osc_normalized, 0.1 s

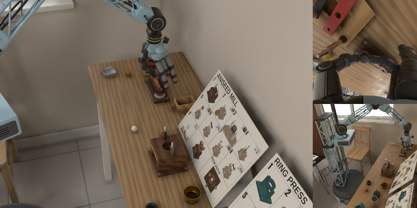R 845 50 55, -1 0 -100, 23 -97 0, 22, tips 0 -25 158, 30 98 175, 0 20 160, -30 97 175. Camera -75 -1192 1156, 46 61 -64, 80 -59 1

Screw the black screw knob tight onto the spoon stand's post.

[-0.004, 0.002, -0.005, 0.011, -0.006, 0.010, 0.70, 0.000, 0.000, 0.000, 0.000, 0.000, 0.000, 0.000, 0.013, 0.001, 0.000, 0.000, 0.000]
